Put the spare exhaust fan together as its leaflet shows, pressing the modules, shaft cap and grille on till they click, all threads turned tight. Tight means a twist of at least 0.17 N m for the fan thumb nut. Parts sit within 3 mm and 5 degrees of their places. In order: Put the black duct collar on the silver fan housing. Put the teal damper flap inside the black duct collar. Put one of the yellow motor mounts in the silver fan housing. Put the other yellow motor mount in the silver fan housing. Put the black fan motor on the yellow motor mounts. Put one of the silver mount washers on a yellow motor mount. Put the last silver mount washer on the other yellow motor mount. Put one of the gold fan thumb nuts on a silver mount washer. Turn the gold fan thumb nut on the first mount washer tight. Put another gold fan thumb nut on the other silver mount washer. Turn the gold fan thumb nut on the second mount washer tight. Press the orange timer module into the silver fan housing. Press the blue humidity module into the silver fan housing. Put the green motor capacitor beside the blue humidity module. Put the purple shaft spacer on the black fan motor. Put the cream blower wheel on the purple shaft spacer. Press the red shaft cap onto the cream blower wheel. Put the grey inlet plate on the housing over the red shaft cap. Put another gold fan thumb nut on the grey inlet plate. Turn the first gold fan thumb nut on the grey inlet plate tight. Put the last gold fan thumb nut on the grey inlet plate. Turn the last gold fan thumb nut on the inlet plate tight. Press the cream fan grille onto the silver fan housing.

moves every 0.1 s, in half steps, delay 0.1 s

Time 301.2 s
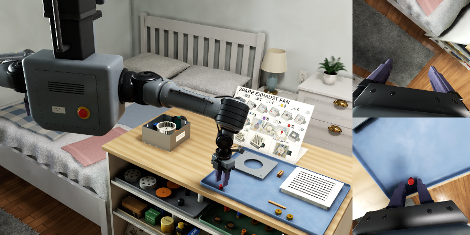C525 R553736592500600500561500421032e548624532 L332701681500600500598500478094e277618637

R500526500e513494525
R500516500e511488519
R500508500
hold
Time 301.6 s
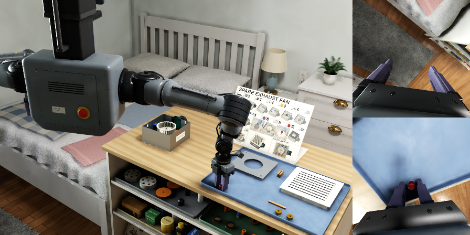C525 R553741592500600500561500421032e550622537 L332701681500600500598500478094e277618637

hold
R500498500500500500468
hold
hold
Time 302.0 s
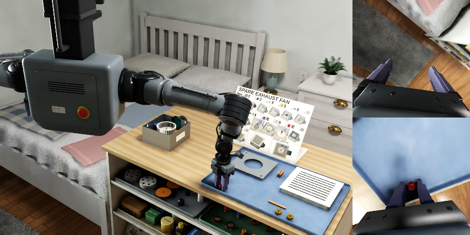C525 R553741592500600500561500421032e550622537 L332701681500600500598500478094e277618637

hold
hold
hold
hold
